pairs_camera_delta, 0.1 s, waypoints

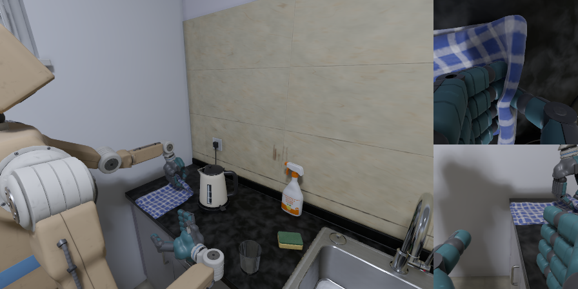R -196 359 881, -70 -16 70, 71 -26 65, 109, tips 0 -69 181, 43 66 184, 14 66 184, -14 66 184, -43 66 184. L -227 237 1313, 24 85 48, 77 -46 44, 0, tips 0 14 177, 43 -8 183, 14 -8 183, -14 -8 183, -43 -7 183. Camera 1515, -3 -94 -34

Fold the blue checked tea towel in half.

R: position x=+0 y=+0 z=+0 grip=+1 thumb thumb_x=+0 thumb_y=-1 thumb_z=+0 index index_x=+0 index_y=+0 index_z=+0 middle middle_x=+0 middle_y=+0 middle_z=+0 ring ring_x=+0 ring_y=+0 ring_z=+0 little little_x=+0 little_y=+0 little_z=+0 | L: position x=-1 y=+0 z=+1 thumb thumb_x=+0 thumb_y=-17 thumb_z=-8 index index_x=+0 index_y=+10 index_z=-4 middle middle_x=+0 middle_y=+9 middle_z=-4 ring ring_x=+0 ring_y=+9 ring_z=-4 little little_x=+0 little_y=+10 little_z=-4
